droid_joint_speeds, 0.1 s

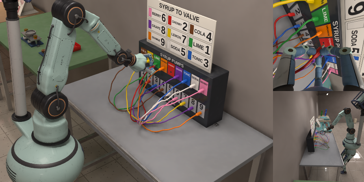R joints -4 9 129 7 -21 41, 563 32 253, 84 2 -54, 39 -72 57, 13, tips 0 -16 132, 11 6 132, -13 7 132. Torso joints 305. Base. Camera -477 -1204 1101, 52 68 -52, 79 -61 0

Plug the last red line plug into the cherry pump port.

[-0.11, 0.25, -0.42, 2.23, 0.24, -1.81, 1.00, 0.000, 0.000, 0.000, 0.000, 0.000, 0.000, 0.000, 0.000, 0.000, 0.000, 0.000, 0.000, 0.00]
